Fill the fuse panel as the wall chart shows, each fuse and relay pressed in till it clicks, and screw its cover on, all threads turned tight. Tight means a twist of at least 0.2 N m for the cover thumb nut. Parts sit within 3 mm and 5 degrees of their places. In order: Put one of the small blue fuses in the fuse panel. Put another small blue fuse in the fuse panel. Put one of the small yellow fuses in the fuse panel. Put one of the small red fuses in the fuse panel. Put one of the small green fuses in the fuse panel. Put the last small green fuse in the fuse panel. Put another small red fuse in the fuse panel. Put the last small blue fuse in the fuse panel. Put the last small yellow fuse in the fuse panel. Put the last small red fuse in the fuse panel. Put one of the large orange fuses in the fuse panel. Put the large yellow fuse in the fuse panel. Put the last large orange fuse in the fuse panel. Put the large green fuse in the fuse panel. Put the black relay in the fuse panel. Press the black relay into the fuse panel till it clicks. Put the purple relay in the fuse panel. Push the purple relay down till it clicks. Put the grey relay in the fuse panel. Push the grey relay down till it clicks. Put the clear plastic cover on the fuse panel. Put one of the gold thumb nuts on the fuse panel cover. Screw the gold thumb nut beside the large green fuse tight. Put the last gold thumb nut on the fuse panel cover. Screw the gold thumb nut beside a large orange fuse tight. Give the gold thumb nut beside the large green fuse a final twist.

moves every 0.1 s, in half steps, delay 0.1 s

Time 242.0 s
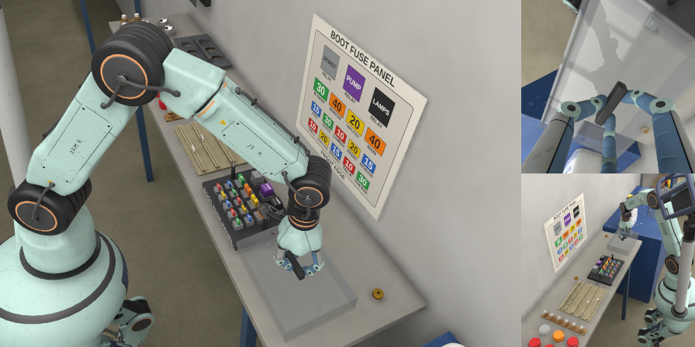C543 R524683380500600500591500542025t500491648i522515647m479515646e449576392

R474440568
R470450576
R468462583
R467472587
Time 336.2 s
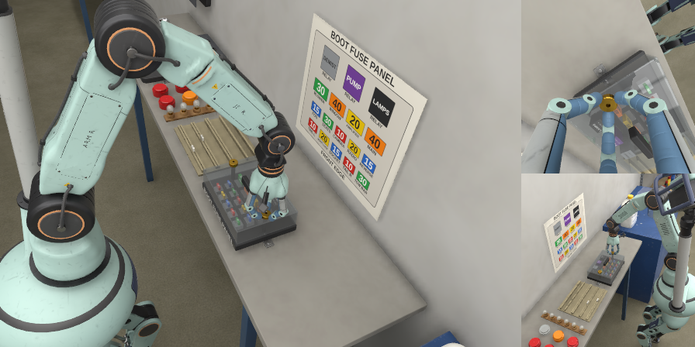C543 R511694419500600500439500580020t500482646i516509647m485509646e449573402

R500498500500612500500t500512495i484493492m515490492
R500500500500614500500t500511495
R500498500502614499500
R500498500502614499500
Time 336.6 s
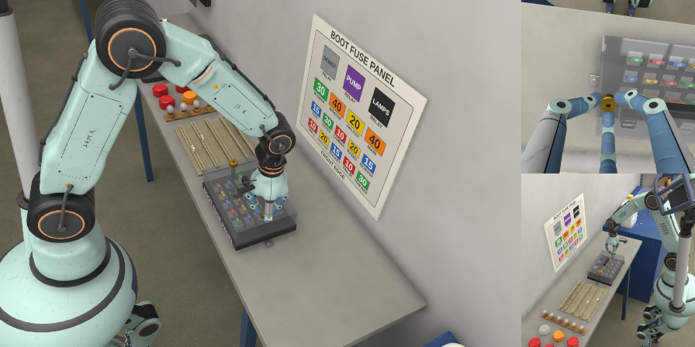C543 R511694419500600500519500598020t500483646i516509646m485509647e449573402

R500498500502614499500
R500498500501614502500
R500498500501614502500
R500500500502614499500
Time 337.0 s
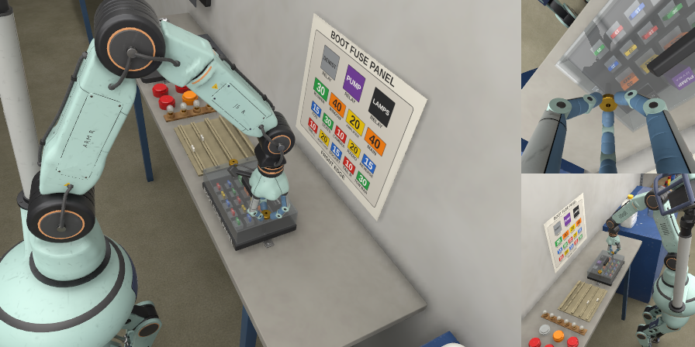C543 R511694419500600500586500551020t500483646i516509647m485509647e449573402

R500498500502614499500
R500498500503614500500
R500500500501614502500
R500498500500614500500
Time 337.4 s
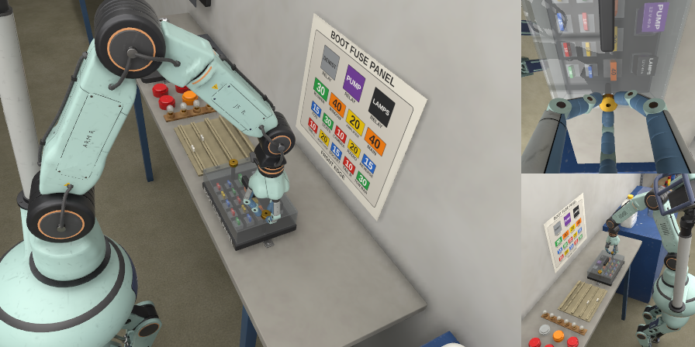C543 R511694419500600500595500469020t500482646i516509647m485509647e449573402

R500498500500614500500i483494491m515491492
R500498500502614499500
R502498499502614499500
R500498500502616499500
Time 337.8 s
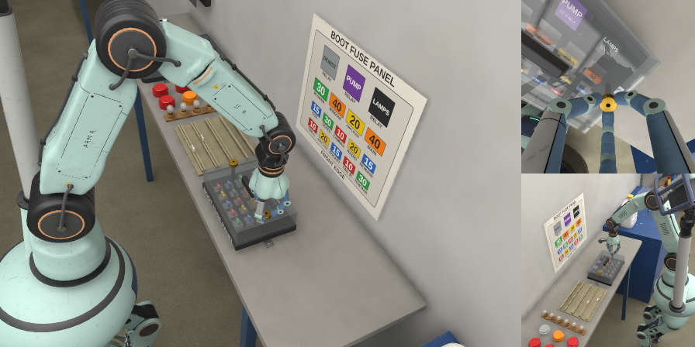C543 R511694419500600500540500408020t500482646i516509646m484509647e449573402

R500498500500614500500
R499498498500612500500
R500498500502610499500
R500498500502602499500
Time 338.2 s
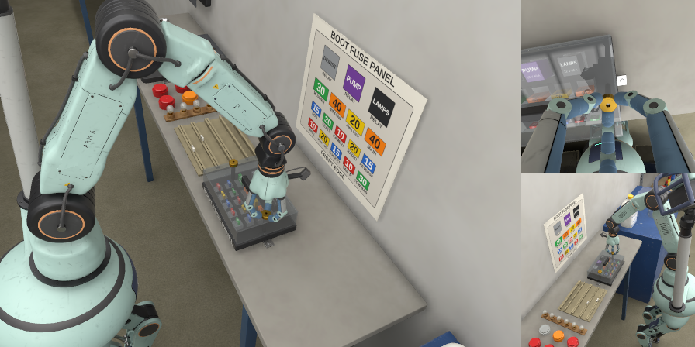C543 R511694419500600500458500409020t500482646i516509646m484509647e449573402

R499498498501592502500
R500498500500568500500
R500498500500548500500t500510496i486494493m513493494
R499498498500526500500t500508496i488495494m512494494
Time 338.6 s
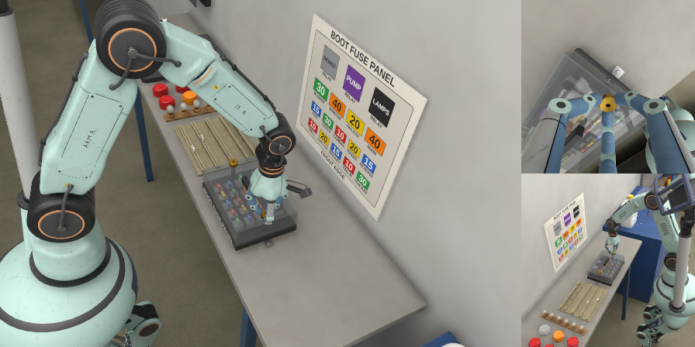C543 R511694419500600500413500450020t500483646i516509646m484509647e449573402

hold
hold
R500498500500498500500t500507497i491496496m509495496
R500498500500496500500t500502499i497499499m503498499
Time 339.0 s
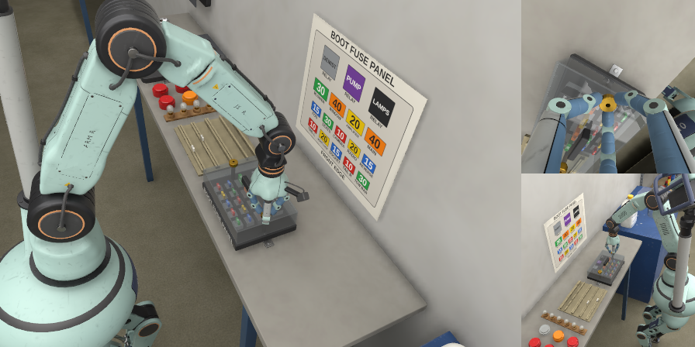C543 R511694419500600500410500456020t500482646i516509646m484509647e449573402

R500498500500488500500t500499500i501501500m499501500
R500498500500478500500t500497500i503502500m497502500
R500500500500460500500t500495500i504502500m496503500
R500500500499442498500t500493500i505503500m494504499
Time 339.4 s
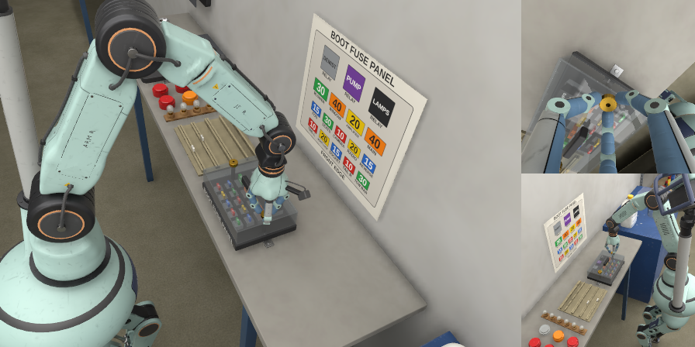C543 R511694419500600500416500445026t500480646i518511647m482510647e449573402

R500500500499422498500t500496500i504502500m496503499
R500500500500406500500t500498500i502501500m498501500
R499500498500396500500
R500500500498392501500
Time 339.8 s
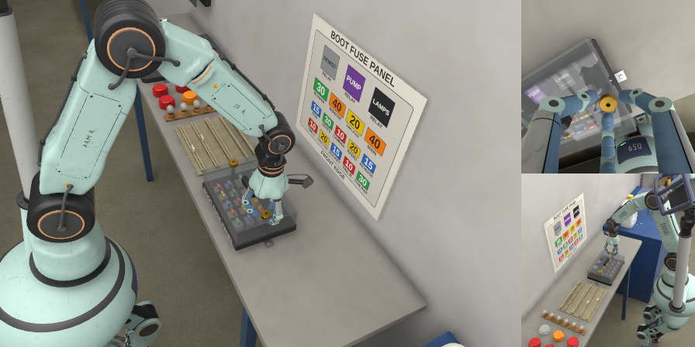C543 R511694419500600500463500407036t500474647i522513647m477513647e449573401

R500500500498390501500
R500500500500390500500
R500500500500392500500
R500500500499392498500
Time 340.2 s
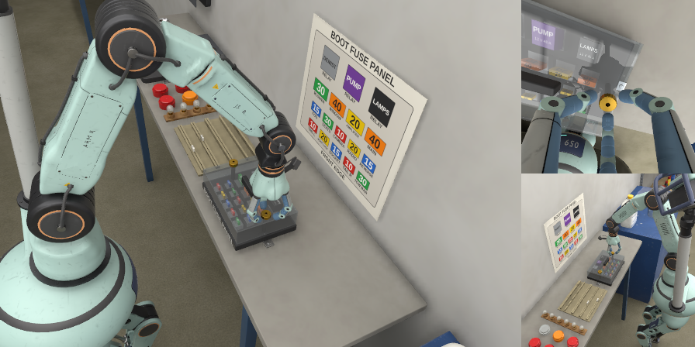C543 R511694419500600500543500410036t500474647i522513647m477513647e449573402

R500500500499392498500
R500500500498390501500
R500500500498390501500
R500500500500390500500
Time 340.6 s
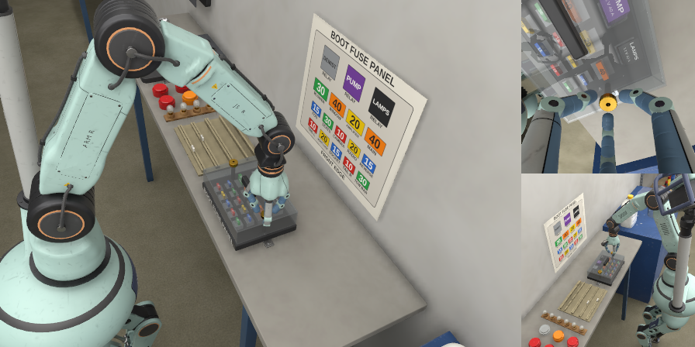C543 R511694419500600500595500469036t500474647i522513647m477513647e449573402

R500500500500390500500
R500500500498392501500
R500500500497392500500
R500500500499392498500
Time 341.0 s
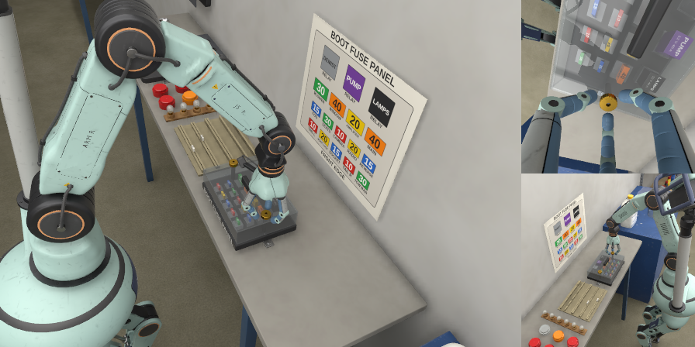C543 R511694419500600500587500548036t500474647i522513647m477513647e449573402

R500500500500392500500
R500500500498392501500
R500500500498392501500
R500500500500390500500
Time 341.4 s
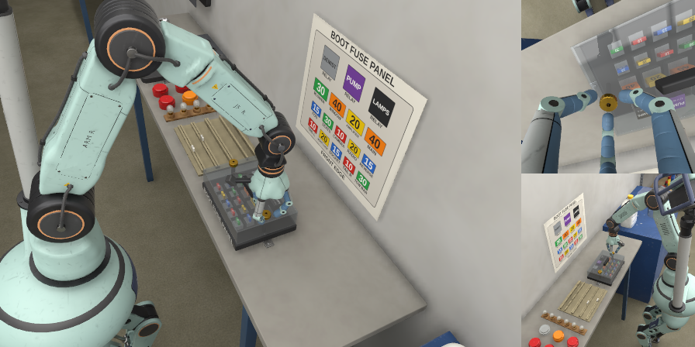C543 R511694419500600500525500597036t500474647i522513647m477513647e449573402

R500500500499392498500
R500500500499392498500
R500500500498400501500
R500500500498412501500
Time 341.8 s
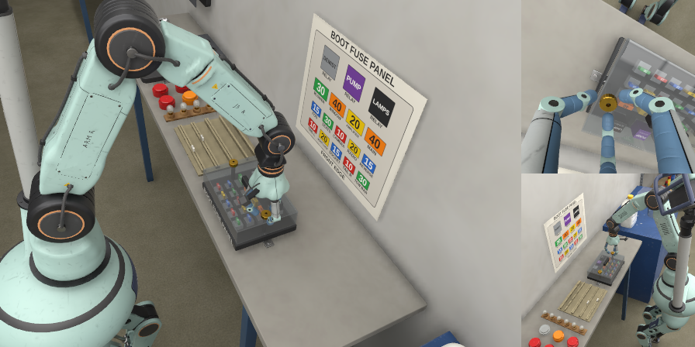C543 R511694419500600500448500585036t500474647i522513647m477513647e449573402

R500500500500434500500
R500500500500454500500
R500500500500476500500
hold
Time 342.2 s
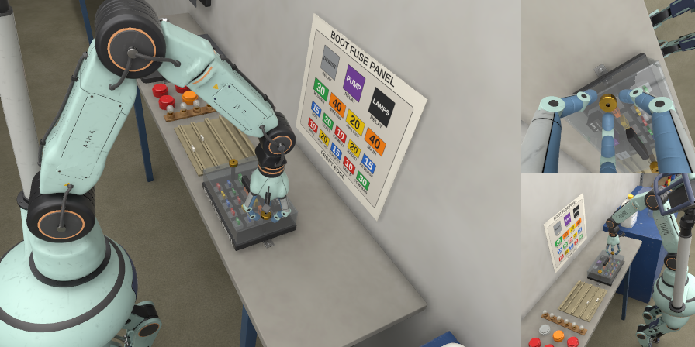C543 R511694419500600500416500555036t500474647i522513647m477513647e449573402

hold
Rt500505500i495497500m505497500
hold
R500500500500504500500t500505500i495497500m505497500
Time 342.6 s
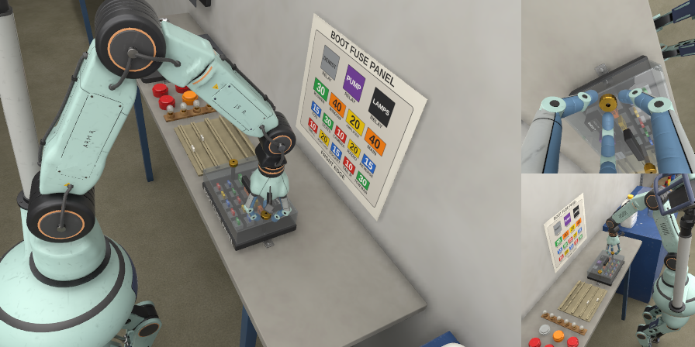C543 R511694419500600500416500554028t500478647i519511647m480511647e449573402

R500500500500508500500t500505500i495497500m505497500
R500500500500514500500t500505500i495497500m505497500
R500500500500522500500t500501500i499499499m502499499
R500500500500540500500t500515492i480489487m521488487
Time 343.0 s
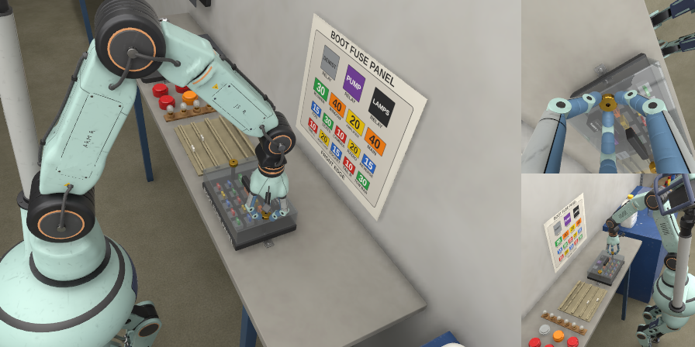C543 R511694419500600500422500562022t500481647i517509648m483510648e449573402

R500500500500558500500t500529481i464480469m536478469
R500500500502578499500t500538470i456476453m544474452
R500498500502594499500t500536472i456477455m543474454
R500496500500604500500
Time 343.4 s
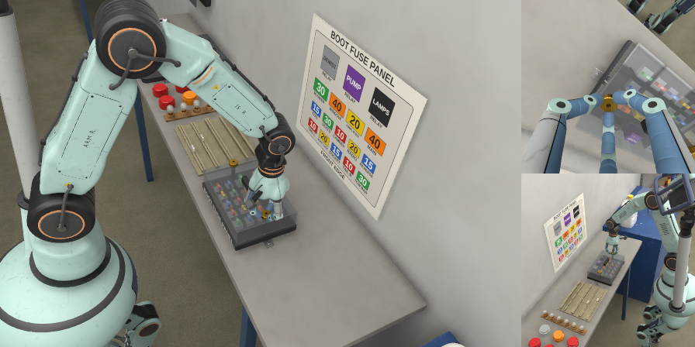C543 R511694419500600500467500595018t500484645i516506645m486509646e449573402

R498496501500608500500t500535474i455479455m542474455
R498496501500608500500
R500496500503610500500
R500496500503610500500
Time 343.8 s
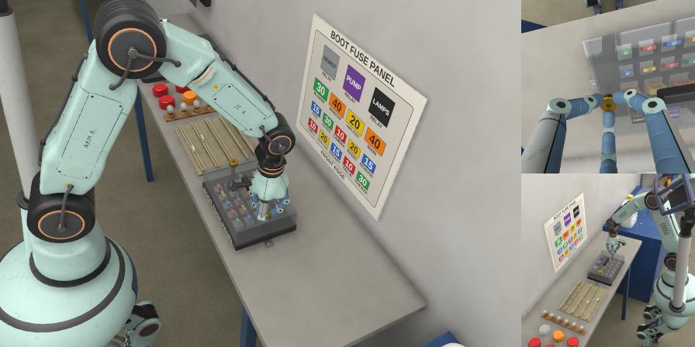C543 R511694419500600500546500589018t500484645i516507645m486509646e449573402

R501496502500612500500
R501496502500610500500
R501496502502610499500
R501496502502612499500i454480455m541473455
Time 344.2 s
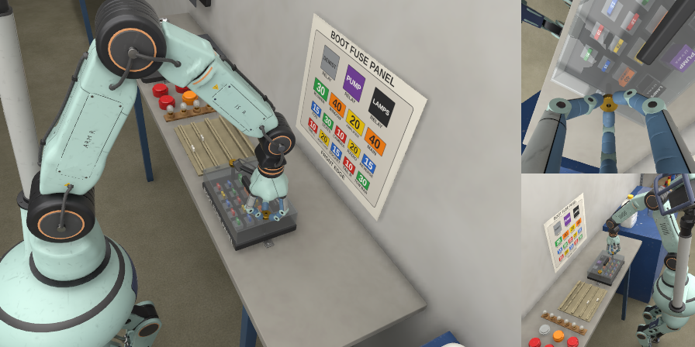C543 R511694419500600500597500526018t500484645i516506645m486509646e449573402

R501496502500608500500
R503496500500600500500
R502496499502590499500
R502496499502568499500
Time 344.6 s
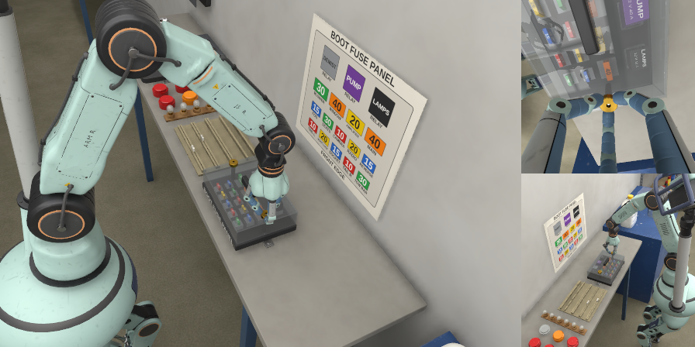C543 R511695419500600500589500454018t500484645i516507646m486509646e449573402

R502496499502548499500
R502496499500524500500i453482455
hold
hold
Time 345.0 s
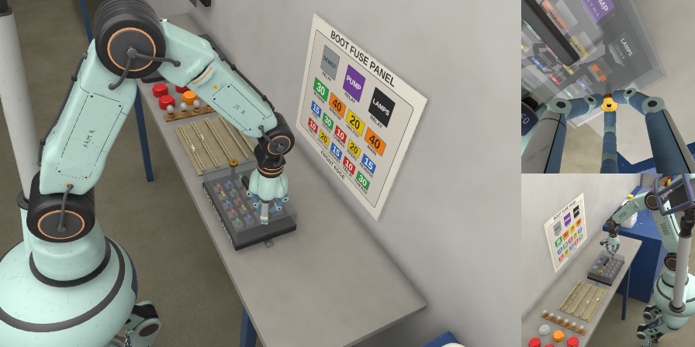C543 R511695419500600500577500436018t500484645i517505646m487511646e449573402

R503496500502516499500t501534474i452484455m539470455
R503496500502532499500
R503496500500544500500
R503496500500548500500
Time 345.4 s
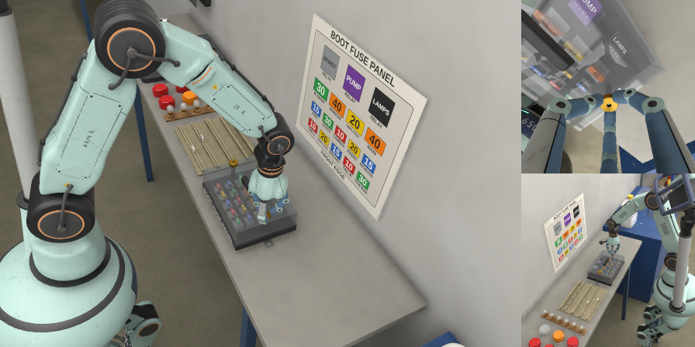C543 R511695419500600500563500422018t500484645i517505646m487511646e449573402

R503496497500532500500t501534474i451485454
hold
Rt501534475i450486454m537468455
R504496499502502499500
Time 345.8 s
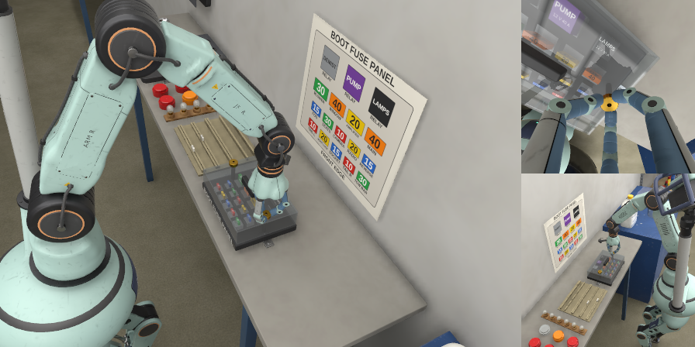C543 R511695419500600500552500414018t500484645i518504645m488511645e449573402

Rt501534475i450487454
Rt501534475
R504496499500504500500t501534474m537467454
R504496499500512500500t502534475i449488454
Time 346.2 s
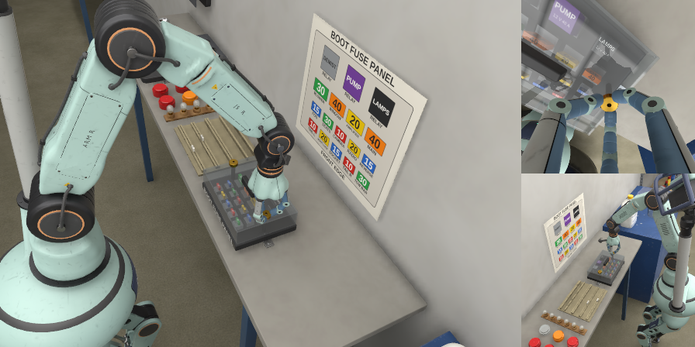C543 R511695419500600500550500413018t500484645i517505645m488511645e449573402

R504496499500520500500t502534475
R503496497500516500500t502534475m537467454
Rt502534474i449488453
Rt502534475i449489453m537466453
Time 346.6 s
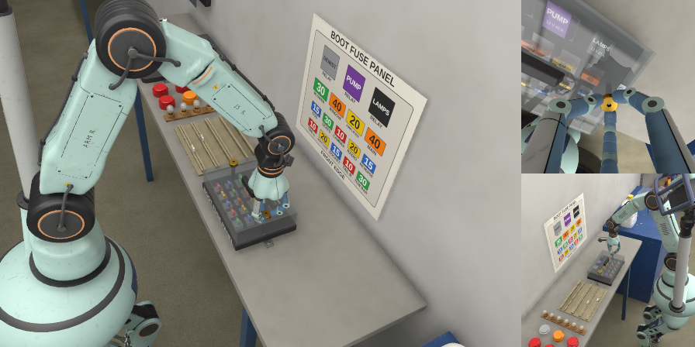C543 R511695419500600500543500410018t500484645i517505646m488511645e449573402

Rt502534475
Rt502527483i454488462m535472464
R502498499t500510495i483494492m513489492
Rt500499500i501500500m500501500
